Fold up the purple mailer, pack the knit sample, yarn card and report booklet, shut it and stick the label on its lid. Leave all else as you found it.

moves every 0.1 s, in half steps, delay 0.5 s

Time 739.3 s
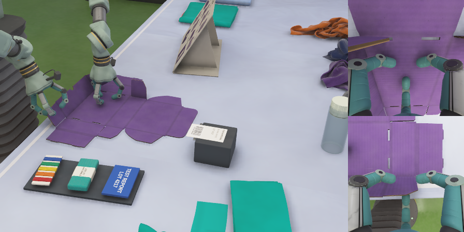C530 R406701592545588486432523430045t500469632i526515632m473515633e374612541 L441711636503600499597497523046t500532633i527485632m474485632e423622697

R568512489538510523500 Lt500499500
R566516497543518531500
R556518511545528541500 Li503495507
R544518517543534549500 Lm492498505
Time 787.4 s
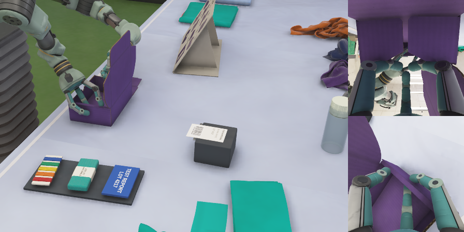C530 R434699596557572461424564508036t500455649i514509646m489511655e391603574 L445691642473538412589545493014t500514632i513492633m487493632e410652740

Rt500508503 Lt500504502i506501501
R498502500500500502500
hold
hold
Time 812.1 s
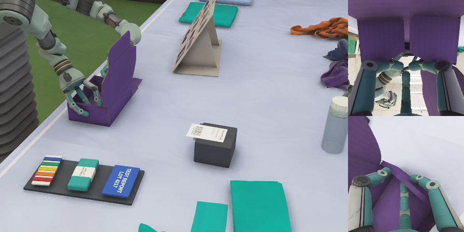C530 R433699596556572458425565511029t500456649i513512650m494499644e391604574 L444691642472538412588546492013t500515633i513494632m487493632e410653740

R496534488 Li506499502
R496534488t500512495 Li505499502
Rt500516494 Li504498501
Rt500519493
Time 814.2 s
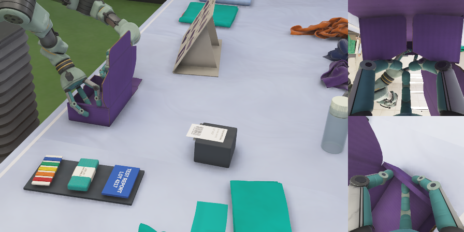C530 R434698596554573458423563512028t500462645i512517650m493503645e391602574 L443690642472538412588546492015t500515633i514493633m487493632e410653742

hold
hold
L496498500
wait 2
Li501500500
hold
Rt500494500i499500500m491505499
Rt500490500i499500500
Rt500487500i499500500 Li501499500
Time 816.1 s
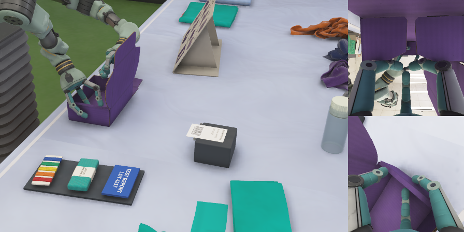C530 R434699595552575458422562514047t500453645i513517651m477514642e391603574 L443690642473538412588546492015t500515633i513492632m487493632e409653742

Rm507496502
Rm507502501 Li500500501
hold
Lt500499500
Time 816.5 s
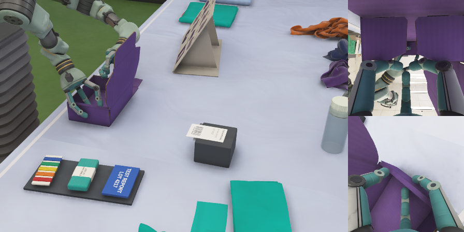C530 R434699596552575459422562513044t500453645i513517651m479507644e391603574 L443690642473538412588546492014t500515633i513492632m487493632e409653742

hold
hold
Ri505488497m493507498
Ri506487497m494509498
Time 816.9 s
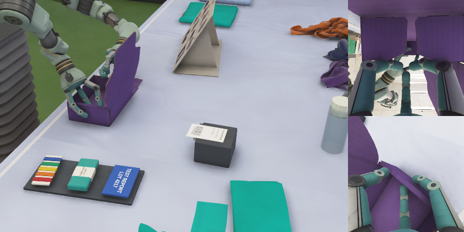C530 R434699596552575459422562513041t500453645i513517651m484505646e391603574 L443690642473538412588546492014t500515633i513492633m487493632e409653742

Ri505490498m494509498
Ri502496499m494509497 Lt500501500i500501499
Rm496505498
Rm499500499
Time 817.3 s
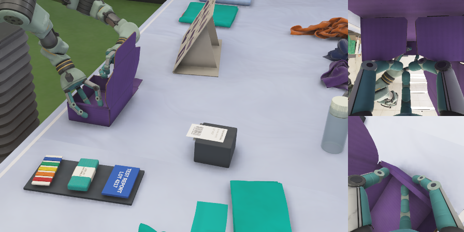C530 R434699596552575459422562513040t500453645i514515650m484507646e391603574 L443690642473538412588546492014t500514632i513492633m487493632e409653742

hold
hold
hold
R496494496
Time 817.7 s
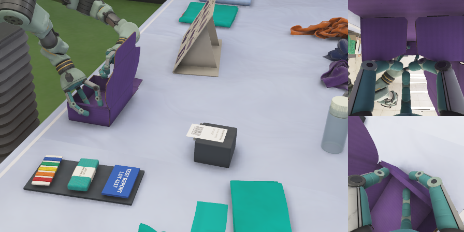C530 R434699596552575459422562513047t500453645i519504648m476516643e391603574 L443690642473538412588546492014t500515632i513493632m487493632e409653742

R496490494
R496490494
Rm507493502 Li500500501
Rm507492502 Lt500501501
Rm506492502
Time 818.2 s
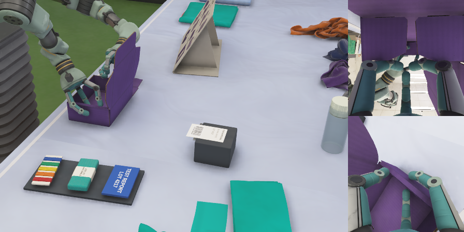C530 R434699596552575459422562514047t500453645i518504648m475515643e391603574 L443690642473538412588546492014t500515632i513493632m487493632e409653742

Rm508493501
Rm510496499
Rm511499497
hold
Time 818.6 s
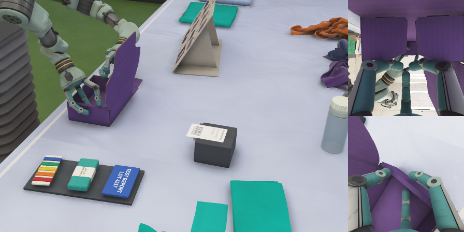C530 R433698595552575459422561514043t500456645i518504648m477511645e390602573 L443690642473538412588546492014t500515632i513493633m487493632e409653742

hold
Rt500501500i490501499m493507498
Rt500502500m493507498
Rt500503500m493508498
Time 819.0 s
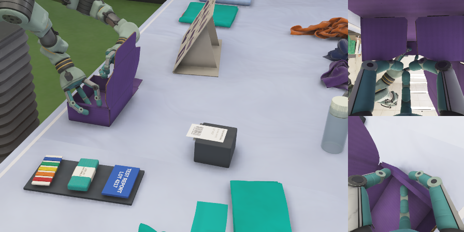C530 R433698595552575459422561514037t500456645i518504648m483505647e390602573 L443690642473538412589546492014t500515633i513493633m487493632e409653742

Ri493500499m492509499 Li500500499
Ri490499497m495507500
Ri487499495m497504502 Lt500500499
Ri485498493m505497503 Li501500500
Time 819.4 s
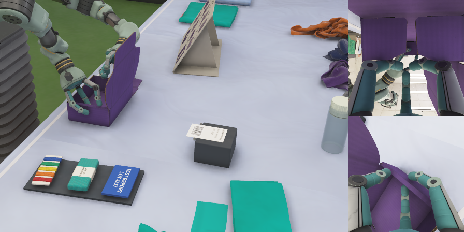C530 R433698595552575458422561514036t500457645i513505648m481509644e390602573 L443690642473538412589546492014t500515633i513493633m487493632e409653742

hold
Ri498499499m506493500
Ri498499498m509490497 Lt500500501
Ri497498497m511488495
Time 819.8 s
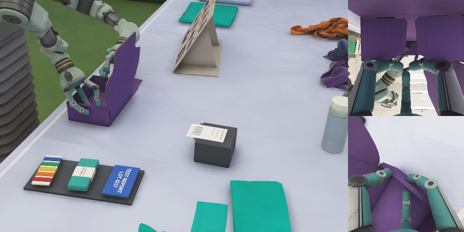C530 R433697595552575458422561514041t500458645i511505648m474516643e390602573 L443690642473538412589546492014t500515633i512493632m487493632e409653742

Ri494498496m511490494
Ri491498495m509495495
Ri488498495m505503498
Ri486497494m499511502
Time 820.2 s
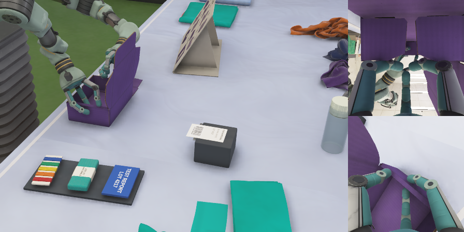C530 R433697595552575458422562514036t500458645i511505648m478510645e390602573 L443690642473538412588546492014t500515632i513493632m487493632e409653742

Li502500501
hold
hold
Ri498500500m497498502
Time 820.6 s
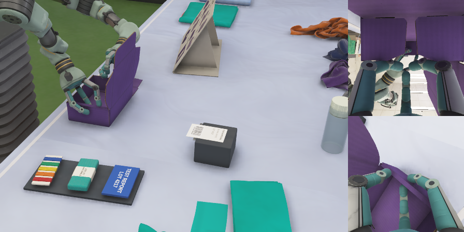C530 R434697595552575458422562514030t500458645i511505647m486502641e390602573 L443690642473538412588546492014t500515633i513492632m487493632e409653742

Ri486492491m511491497
Rm512491496
Ri485493490m513494496
Rm506500499
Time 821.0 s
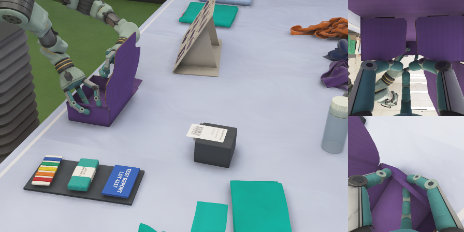C530 R433697595552575458422562514033t500457645i510505647m483512644e390602573 L443690642473538412588546492014t500515633i513492633m487493632e409652742

Rm502503500
Rm502504500 Lt500501500
Rt500502500i485493491m502504500 Li501501501
hold
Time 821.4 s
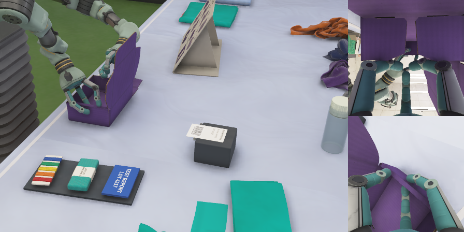C530 R433698595552575458422562514028t500457645i510504647m489505643e390602573 L443690642473538412588546492014t500515633i513492633m487493632e409652742

hold
R498504500 Li501501500
R498510500
R498516500
R498520498
R500524496
R500526496t500506500i485497493 Li501500500
R500526496t500506500i485497492 Lt500499500
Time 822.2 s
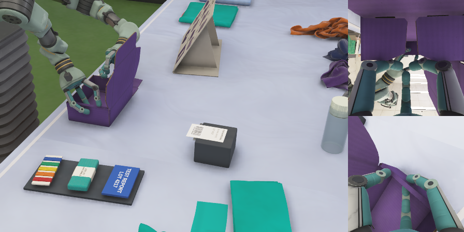C530 R433698595552575458423562514029t500456645i510503646m488507644e391602573 L443690642473538412588546492014t500515633i513492633m487493632e409652742

hold
hold
R502520496
hold
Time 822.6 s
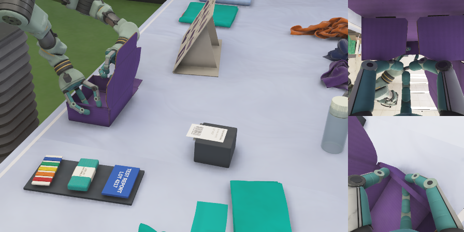C530 R433699595553574458424563513032t500453645i510499645m488507644e391604573 L443690642473538412588546492014t500516633i513493633m487493632e410653742

hold
R502514496 L500474498t500510500i510495500m493496500
R502508496 L500450502502502496500t500520500i519490500m486492501
L502440528514508476500t500517500m487492500
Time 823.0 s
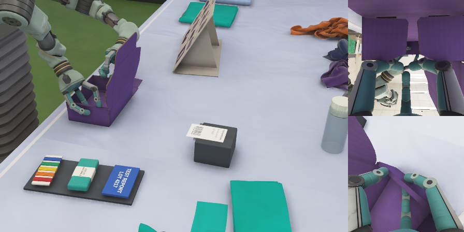C530 R433700595554573458424564513033t500451645i510498645m488507644e391604574 L443690642473538412588546492013t500515633i512493632m487493632e410653742

R502508496 L501452558529518456500t500509500i508495500
L497474584541528441500t500501500i501499500
L494494594549536435500
L494512594553542435500t500499500
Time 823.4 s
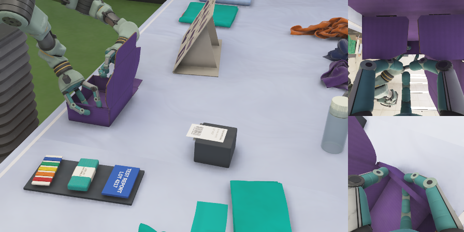C530 R433699595554573458424564513033t500452645i510498645m487507644e391604573 L443687642473538412588546492028t500523633i520489632m482490632e410651743

L498524592555548439500i499500500
L505538586557552445500
L513550578557554451500e514444484
L527564564559556457500
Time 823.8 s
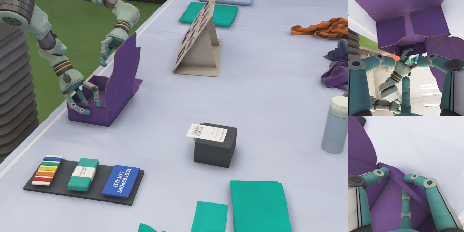C530 R433699595553573458424563513032t500453645i510499645m487508645e391604573 L443682655477564426597519486047t500532633i528484632m473484632e410636751

L539574551557554465500
L548572529546544475500
L548562509532530485500
L532538499518516490500
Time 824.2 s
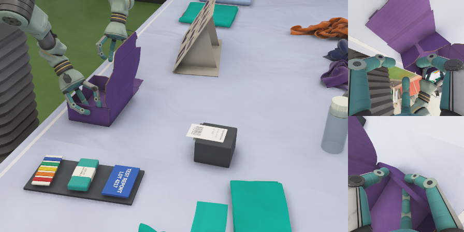C530 R433699595553574458424563513032t500453645i510499645m487508645e391604573 L444689672487590458591493458047t500531633i527484632m473484632e411624753

hold
L502502498502502498500
hold
hold
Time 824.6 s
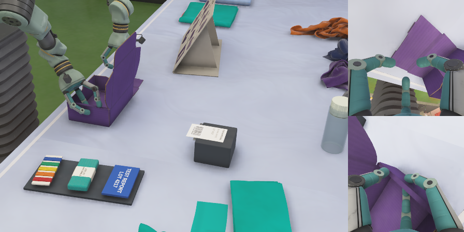C530 R433699595553574458424563513032t500453645i509499645m487508645e391604573 L452702680496599488574495433047t500531633i527484632m473484632e416622742

L502518494500502500500
L504536492500504500500
L504542494
L502530496
L500514496
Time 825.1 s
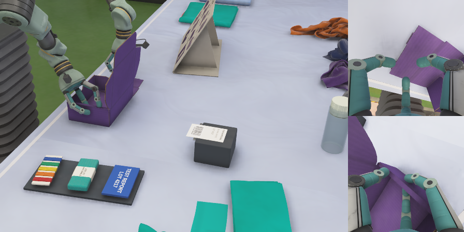C530 R433699595553574458424563513032t500453645i509499645m487508645e391604573 L454704680498600491571495430047t500531633i527484632m473484632e417622740

L498506492
L496500490
L496500488t500499500i498501499m502502499
L494500486t500497499i494503498m506504498
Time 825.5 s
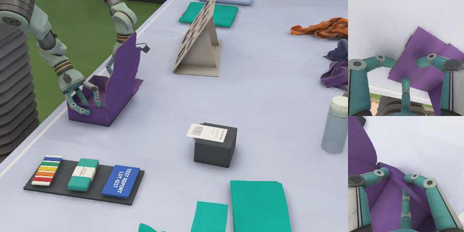C530 R433699595553574458424563513032t500453645i509499645m487508645e391604573 L454710679498600491570496429047t500531633i527484632m473484632e418626738

L494500486498500500500t500494498i491505496m509505496
L496494490486500504500t500497499i494504498m505503498
L496490492470500510500t500503501i501500501m495497502
L498486496460500513500
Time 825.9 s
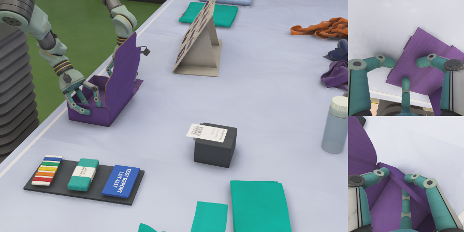C530 R433699595553574458424563513032t500453645i509499645m487508645e391604573 L454711678498600491570495429046t500531633i527484632m473484632e418626737

L498486498456500513500
L500484502456500511500
L500482504454500511500i497502500
L500480504454500511500i496502500
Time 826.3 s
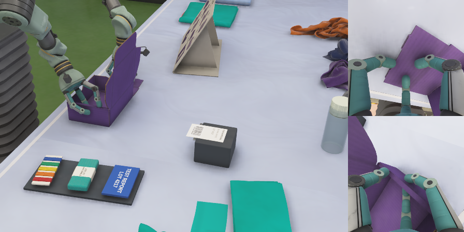C530 R433699595553574458424563513032t500453645i510499645m487508645e391604573 L454711677497599488570493429038t500527631i527485632m480488629e417628739

L500480502456500511500i495502500
L500480500460500511500i494503499
L498476494466500509500i493503499
L494468486478500506500i493504498
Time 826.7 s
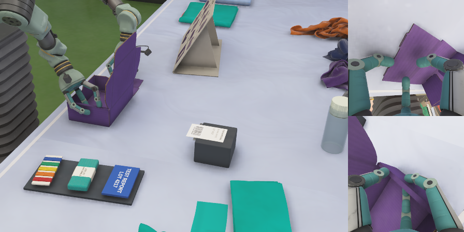C530 R433699595553574458424563513032t500453645i509499645m487508645e391604573 L454708677490592463571481433049t500531633i530483633m473484632e413633748

L492460478i492504498
L491458468494502502500i492505498
L489460462i492505499
L487466458i493505500
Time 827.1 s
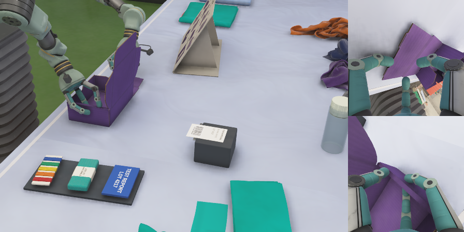C530 R433699595553574458424563513032t500453645i510499645m487508645e391604573 L454704678484579441573470439049t500531633i530482634m473484632e409638752

L485476456500500500500
L485496454510500498500i499502502
L487514454522500494500i502500504
L489532462532502493500i506498505
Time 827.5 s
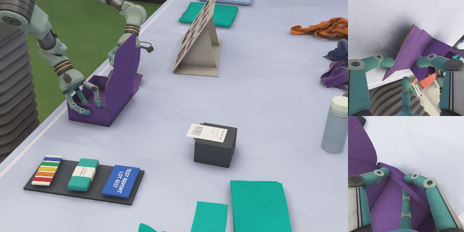C530 R433699595553573458424563513032t500453645i510499645m487508645e391604573 L454698676483575436574467441047t500531633i527483631m473484632e409636753

L490536470534502493500i510495508
L492510476522500494500i509495505
L494474480508500496500i506497502
L492460480496500500500
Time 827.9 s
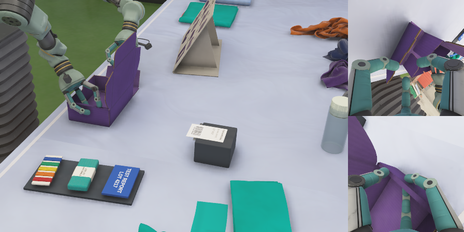C530 R433699594553574458424563513032t500453645i509499645m487508645e391604573 L452694669484577438573468440039t500532633i517489627m473484632e411634751

L492460478492500502500
L492466478490500504500i499501499
L494468478490500504500i497501498
L492470476488500504500i496501497
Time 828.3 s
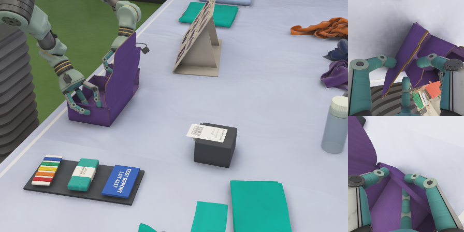C530 R433699594553574458424563513032t500453645i509499645m487508645e391604573 L451699665487587452572475435047t500531633i528484635m473484632e414631745

L492470472488500504500i495502497
L490472470488500502500i495502497
L490474470490500502500i495502498
L491478468492500502500e504496490
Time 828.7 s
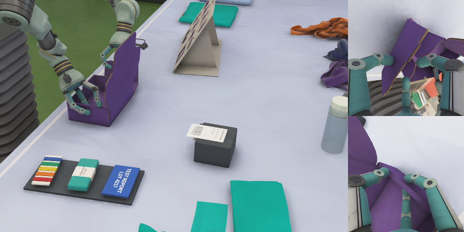C530 R433699594553574458424563513032t500453645i510499645m487508645e391604573 L449692661486584448572473436050t500531633i532483635m473484632e414630745

L491482466494500504500i496501499
L489482464494500502500
L489484464494500502500
L489488464i498501500
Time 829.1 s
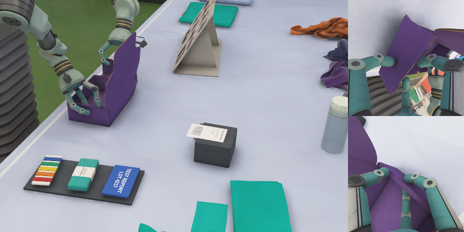C530 R433699594553574458424563513032t500453645i509499645m487508645e391604573 L448687657484580442573470438048t500531633i529484633m473484632e414630745

L489494462
L489496460
L489496462i500500501
L496492488
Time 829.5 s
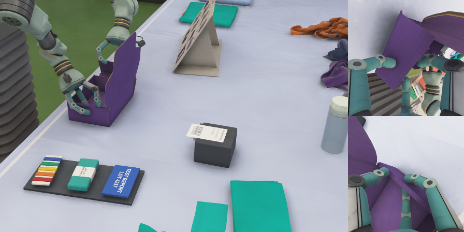C530 R433699594553574458424563513032t500453645i509499645m487508645e391604573 L447684651483578439573468439046t500532633i526485632m473484632e415629743

L506486520i501500501
L517474558
L523464580i501500501
L526464596504500498500
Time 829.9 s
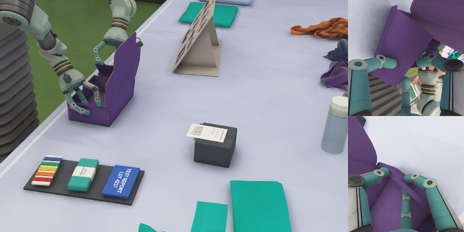C530 R433699594553574458424563513032t500453645i509499645m487508645e391604573 L445683644483577438573468440045t500532633i525485632m473484632e417630739

L524470594506500498500i501500500
L517482566
L508490530504500500500
hold
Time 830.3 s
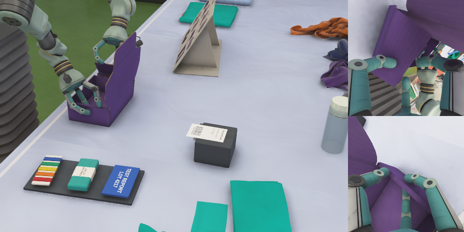C530 R433699594553574458424563513032t500453645i509499645m487508645e391604573 L446680649483577438573468440046t500531633i526485633m473484632e415627744

hold
hold
hold
hold
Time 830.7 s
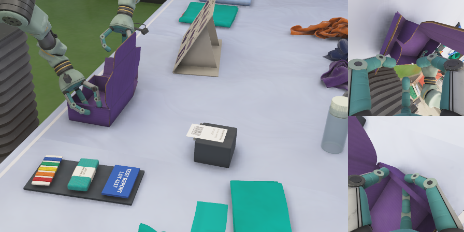C530 R433699594553574458424563513032t500453645i509499645m487508645e391604573 L450675664484578440573468439046t500531633i527485633m473484632e412624751

L500500498
hold
hold
L500498498
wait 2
L507506532504484486500t500503503i504498503m497498503
L515516566508466472500
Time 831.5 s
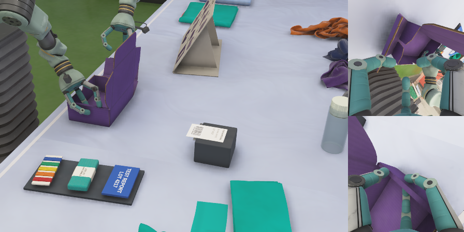C530 R433699594553574458424563513032t500453645i509499645m487508645e391604573 L450675664484579441573469439046t500531633i527485633m473484632e412624750

L522540598509452462500t500503503i503498503m497498503
L522564602505450460500
L521586584503454462500
L513586558499462466500
L506560528498476478500
L500528510
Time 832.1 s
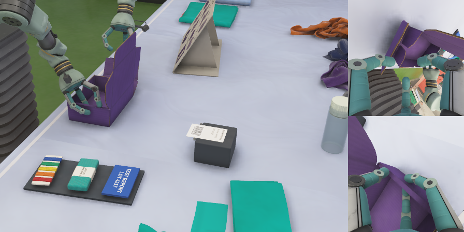C530 R433699594553574458424563513032t500453645i509499645m487508645e391604573 L453677671499582442577463447052t500534635i530483635m471483635e406624761

L500504500500496496500
hold
hold
hold
